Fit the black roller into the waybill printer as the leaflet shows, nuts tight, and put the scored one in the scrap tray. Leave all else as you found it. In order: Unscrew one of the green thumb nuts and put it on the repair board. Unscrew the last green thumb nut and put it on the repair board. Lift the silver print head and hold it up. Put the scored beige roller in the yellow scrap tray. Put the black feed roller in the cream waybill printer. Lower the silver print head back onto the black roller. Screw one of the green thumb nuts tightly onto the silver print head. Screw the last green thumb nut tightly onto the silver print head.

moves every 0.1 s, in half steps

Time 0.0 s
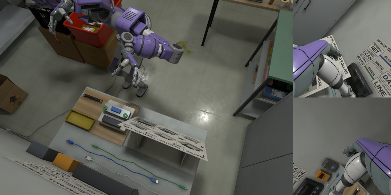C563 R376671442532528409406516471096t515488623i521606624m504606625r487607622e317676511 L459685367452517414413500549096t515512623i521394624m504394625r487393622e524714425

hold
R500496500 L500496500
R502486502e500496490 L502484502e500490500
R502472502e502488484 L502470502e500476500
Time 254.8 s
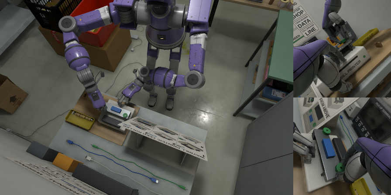C563 R422744358500600501532501405010t515530624i515566625m507543565r490542557e385676446 L448758372464585462559552561060t515490624i524415625m506415625r490460566e548710377

R500500500500572500500
R500500500500580500500
R500500498498590500500m500501499r500501499
R500500498498600500500e517508449
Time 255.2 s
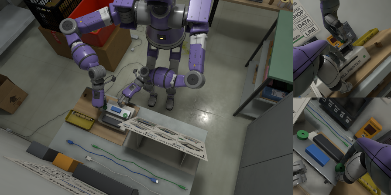C563 R422744358501600501471501404010t515530624i515566625m507544563r490543556e386678444 L448758372464585462559552561060t515490624i524415625m506415625r490460566e548710377

R500500498500606500500
R500500498500608500500
R500500498500612502500e547516411
R500500500500590502500
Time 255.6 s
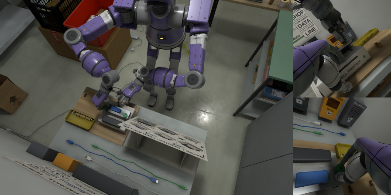C563 R422744358501600499412500453011t514529624i515565625m507544563r490543556e393681428 L448758372464585462559552561060t515490624i524415625m506415625r490460566e548710377

R500500500502544501500
hold
hold
hold
hold
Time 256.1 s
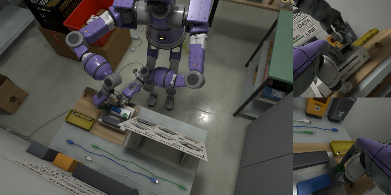C563 R422744358501600500407501463011t514529624i515565625m507544563r490543556e396682424 L448758372464585462559552561060t515490624i524415625m506415625r490460566e548710377

R500500500500492500500t502506499i501495499
R500500500500476500500t501500500i500499500
R498500500500446500500t500499500i500501500
R498500499500416500500t499498500i500502500e464484564
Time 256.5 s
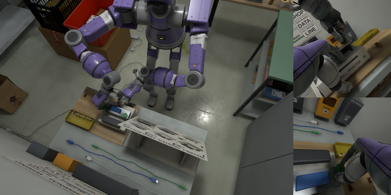C563 R422744358501600500417501445013t516527625i515566625m507544563r490543556e393681428 L448758372464585462559552561060t515490624i524415625m506415625r490460566e548710377

R500500500500402500500t499498500i500502500
R500500502500400500500t499498500i500503500
R500500502500400498500t499497500i500502500m500500501
R500500500500400498500t500498500m500499505r500498504e481480552
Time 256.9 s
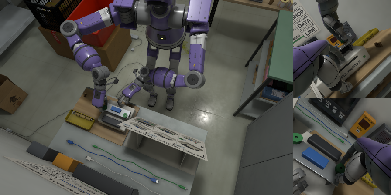C563 R422744358500600501475501403017t515525625i515569625m507544563r490543556e386678442 L448758372464585462559552561060t515490624i524415625m506415625r490460566e548710377

R498500500500410498500i500501500m500498507r500497506
R498498499500422498500m499499507r500498508e495480514
R498498499500430498500m499500506
R500498498500430498500m500500502r500500504
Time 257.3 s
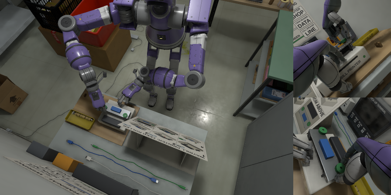C563 R422744358500600502535502406018t515524624i515570625m506543571r490541564e385675446 L448758372464585462559552561060t515490624i524415625m506415625r490460566e548711377

R500500498500430498500m500500502
R500500498500426498500m500501502e510532473
R502500500500414498500r500500501
R500502502500404500500
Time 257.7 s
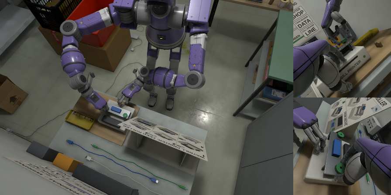C563 R421744358500600502580501439018t515524624i515570625m506543573r490540565e387680440 L448758372464585462559552561060t515490624i524415625m506415625r490460566e548710377

R502500500498400500500
R502500500500398500500
R500500500500400500500e554506409
R500500500500398502500
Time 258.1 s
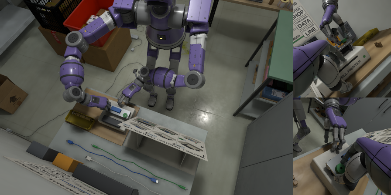C563 R422744358501600500600499509019t515524624i515570625m506544574r490540566e396684423 L448758372464585462559552561060t515490624i524415625m506415625r490460566e548710377

R500500500501400504500e568490412
R500500500503414503500
R500498498501452504500
hold
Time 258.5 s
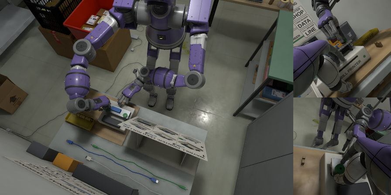C563 R422744358501600500579500562019t515524624i515570625m506544574r490540566e408683410 L448758372464585462559552561060t515490624i524415625m506415625r490460566e548710377

R496500501500498502500
hold
hold
R500500500500502502500t500505500i500496500
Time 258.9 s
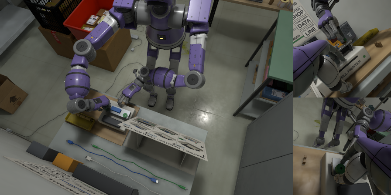C563 R422744358500600500578500562019t515524624i515570625m506544574r490540566e408683410 L448758372464585462559552561060t515490624i524415625m506415625r490460566e548710377

R500500500i500495500
R500500500500504500500t500505500i500495500
R500500500500506500500t500505500i500495500
R500500500500516500500t500503499i500497499
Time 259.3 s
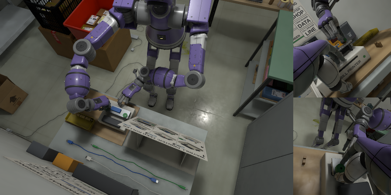C563 R422744358499600500580500560013t515528625i515567626m506544574r490540566e407683410 L448758372464585462559552561060t515490624i524415625m506415625r490460566e548710377

R500502500500530500500t501507498i501493498m500500499r500500498
R500502500500562500500t501511497i501489497m500500497r500500497e457498545
R500500500500592500500t502511497
R498500500500608500500t502512497m500500497r500500497
